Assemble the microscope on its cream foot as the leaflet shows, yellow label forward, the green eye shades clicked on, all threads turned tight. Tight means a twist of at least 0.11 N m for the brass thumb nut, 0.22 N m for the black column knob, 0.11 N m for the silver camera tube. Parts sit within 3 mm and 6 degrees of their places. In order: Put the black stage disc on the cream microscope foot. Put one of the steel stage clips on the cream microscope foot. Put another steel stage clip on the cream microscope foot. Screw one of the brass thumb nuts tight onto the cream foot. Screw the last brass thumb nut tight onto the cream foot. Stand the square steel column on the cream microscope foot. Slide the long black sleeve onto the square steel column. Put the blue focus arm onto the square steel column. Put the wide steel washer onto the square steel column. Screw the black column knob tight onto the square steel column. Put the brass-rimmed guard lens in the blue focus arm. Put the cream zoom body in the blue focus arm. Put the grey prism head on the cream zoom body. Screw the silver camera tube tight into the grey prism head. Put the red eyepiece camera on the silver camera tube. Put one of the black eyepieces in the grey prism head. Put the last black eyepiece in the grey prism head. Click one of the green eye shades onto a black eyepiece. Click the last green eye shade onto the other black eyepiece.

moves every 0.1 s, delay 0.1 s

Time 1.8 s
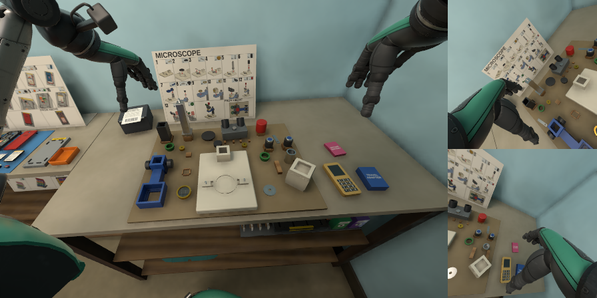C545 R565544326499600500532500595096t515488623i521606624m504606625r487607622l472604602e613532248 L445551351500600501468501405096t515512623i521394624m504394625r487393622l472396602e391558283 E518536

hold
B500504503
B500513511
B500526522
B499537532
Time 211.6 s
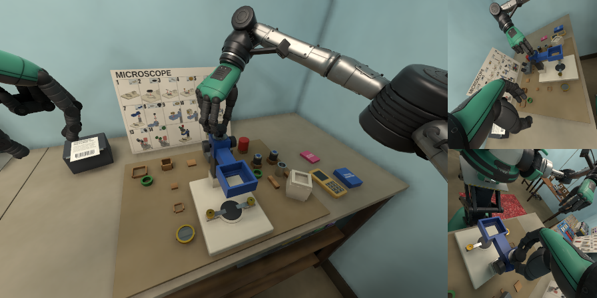C538 R501554340500600500436500423027t514528624i524571625m506568625r490540562l479540556e570524303 L441538298498600500442499418039t515480624i524427626m506426626r490460566l478461559e378520217 E486526

R503499499501550501500t502513497i499495499r500500497l500500498e547494483
R503499499501555501500t502515496m500492497r500501497l500501498
R502498499501555501500t502514496l500501498
R501498499501555501500i499494499
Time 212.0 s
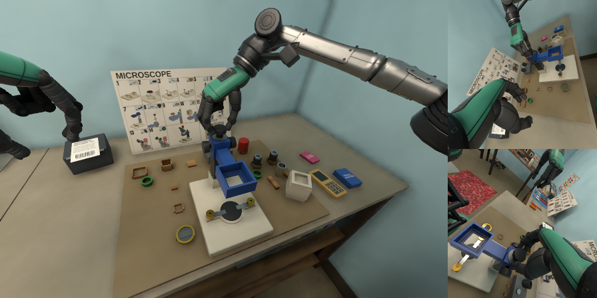C537 R501555340501600500403501477026t515528624i524571625m506568625r490540558l479540553e588522297 L441538298498600501442499418039t515480624i524427626m506426626r490460566l478461559e378520217 E486526

R501498499501554501500r500501499l500501499e521483481
R501498498501553501500
R500498498501552501500
R499498498501553501500r499501499l500501499e490474495
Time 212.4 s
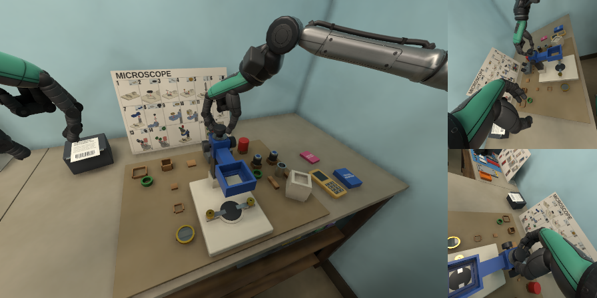C538 R502555340501600500415501552026t515528624i524571625m506568625r490541557l478541552e597516289 L441538298498600500442499418039t515480624i524427626m506426626r490460566l478461559e378520217 E486526

R499498498501555500500
R499499498501555500500
R498499498500555500500e457472507
R499499499500556499500
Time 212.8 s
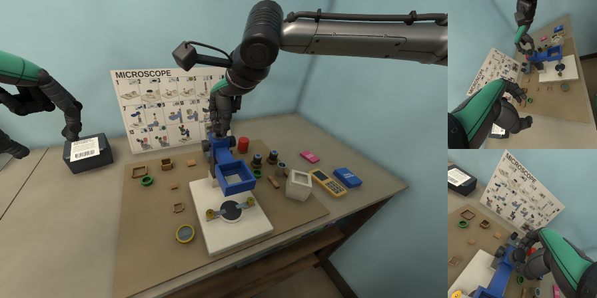C538 R501555339499600499476500597026t515528624i524571625m506568625r490542556l478542551e590505289 L441538298497600500442499418039t515480624i524427626m506426626r490460566l478461559e378520217 E486526

R499499499500556499500
R499500499500555499500e444487508
R499500499500554499500t502512497i499496499m500494498r500501500
R500500499500545499500t501505499i500499500m500498500
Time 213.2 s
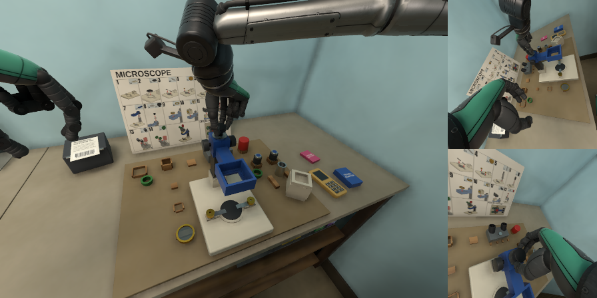C538 R501555339499600499553501585026t514527624i524570625m506567625r490542556l478542551e570497292 L441538298497600500442499418039t515480624i524427626m506426626r490460566l478461559e378520217 E486526

R500500499500533499500t501500500i500501500m500501500r500499500e469500502
R500500499500510499500t501499500i500502500m500501500r500499500e485492495
R500499499499486500500t501499500i500503500m500502500
R501499499499466500500i500502500m500502500
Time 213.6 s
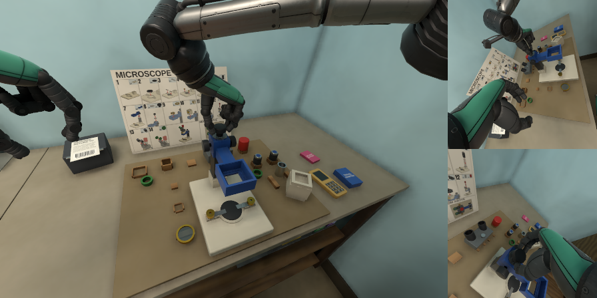C538 R501555339500600500585500553030t513525624i524571625m506568625r490542556l478542551e557495292 L442538298497600500442499418039t515480624i524427626m506426626r490460566l478461559e378520217 E486526

R502500499499454500500i500499500
R502500499500449500500i500497500
R502499499500447500500
R501499499500447500500i500499500e549519494
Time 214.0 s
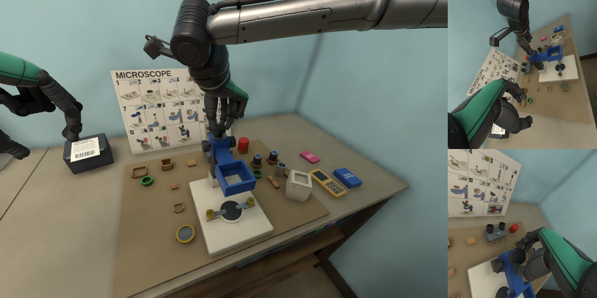C538 R501555339500600499540501592031t515524624i524571625m506570625r490542556l478542551e573496291 L441538298498600500442499418039t515480624i524427626m506426626r490460566l478461559e378520217 E486526

R501499499500447501500
R501499500500447501500e539526494
R502499500500447500500
R502499500500448500500
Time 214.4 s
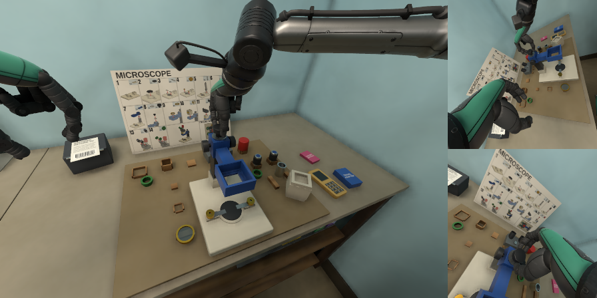C538 R501555339500600500474500597031t515524624i524571625m506570625r490542556l478542551e591505288 L441538298498600500442499418039t515480624i524427626m506426626r490460566l478461559e378520217 E486526

R501500500499449501500
R500500500499449501500i500498500e502523509
R500500499499447500500
R499500499499446500500
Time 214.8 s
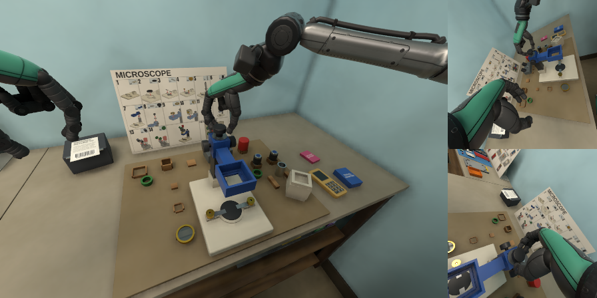C538 R502554339501600501415500553031t515525624i524571625m506570625r490542556l478542551e597516289 L441538298497600500442499418039t515480624i524427626m506426626r490460566l478461559e378520217 E486526

R499501499498446501500i500497499e471512522
R499501498498447501500
R499500498499448500500t500501500i499499500m500499500r500499507l501497507
R499500498500455500500t500504500i499500500m500495500r500499510l501497509
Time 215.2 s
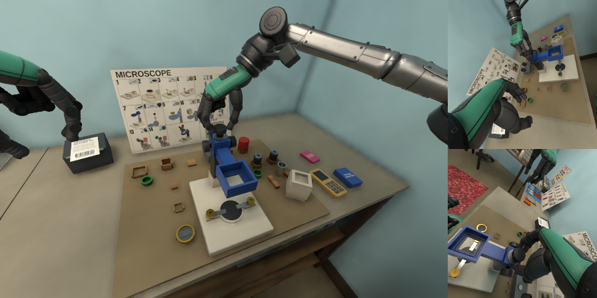C538 R501554340500600500405500470031t515525624i524571625m506570625r490542556l478542551e587521297 L441538298497600500442499418039t515480624i524427626m506426626r490460566l478461559e378520217 E486526

R499500498500466500500i500501500r500499508
R500500498500481499500t500504500m500501500e477498506
R501500498500495499500t501505499i500498500m500499499
R501500499500508500500t501511497i499494499m500495498r500500497l500500498
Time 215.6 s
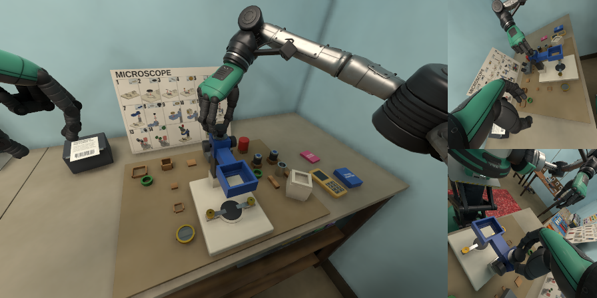C538 R501554339500600500431500427028t515527625i524572625m506568625r490540566l479539559e573523303 L442538298497600500442499418039t515480624i524427626m506426626r490460566l478461559e378520217 E486526

R501500499500518500500t501512497i499493499m500493498l501500497
R502499499500531500500t501510497i499495499r500500497
R502499499501543500500t502511497i499494499m500493498r500500497l501501497e539494484
R502499499501550501500t503513497m499492498
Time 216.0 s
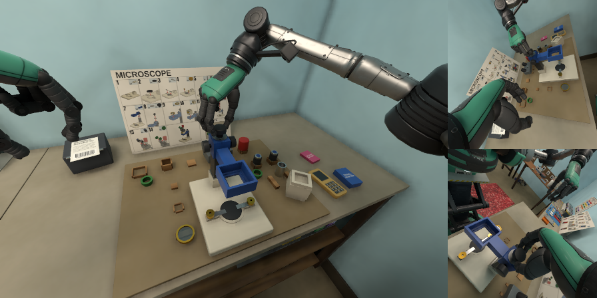C538 R501554340500600500416500446026t514528624i524571625m507568625r490540563l479539557e580523301 L441538298498600500442499418039t515480624i524427626m506426626r490460566l478461559e378520217 E486526

R502498499501552501500t503515496i499493499r500500497l500500498
R502498499500552501500m500492497r500501497l500500498e527487480
R501498499501552501500m500492497l500500498
R501498499501552501500r500501498l500501498
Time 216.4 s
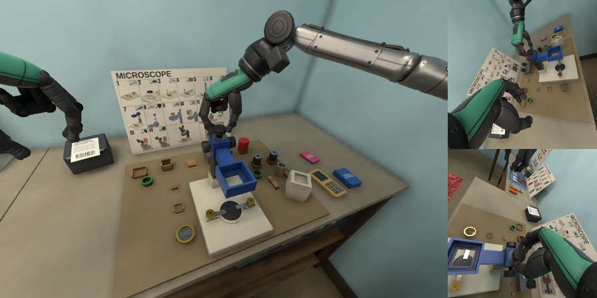C538 R501555340501600500401501516026t515529624i523571625m506567625r490540559l479540554e594518292 L441538298497600500442499418039t515480624i524427626m506426626r490460566l478461559e378520217 E486526

R500498498501551501500e500476489
R500498498501551500500r500501498l500501498
R499498498501551500500
R498499498501551500500e470472503
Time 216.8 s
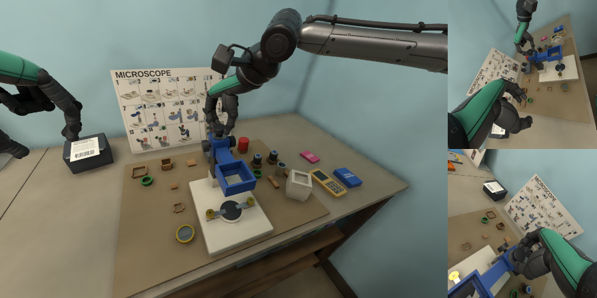C538 R501555339500600499438501579025t515528624i523571625m506567625r490541557l478541552e596509287 L441538298497600500442499418039t515480624i524427626m506426626r490460566l478461559e378520217 E486526

R498499498501551500500t501515495r499502499
R499499499500551499500e455475506
R499499499500551499500
R499499499500551499500
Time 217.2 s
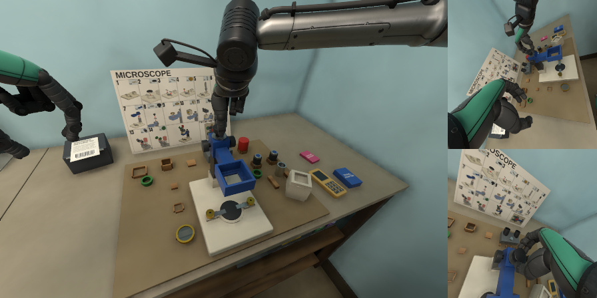C538 R501555339499600499498501600025t514528624i523570625m506567625r490543556l478541551e582499289 L441538298497600500442499418039t515480624i524427626m506426626r490460566l478461559e378520217 E486526

R499499499500551499500t503513497i500495499m500494498e449491507
R499499499500543499500t501506499i500498499m500498499
R499499499500532499500t501500500i500501500m500501500
R500500499500519499500t501499500i499502500
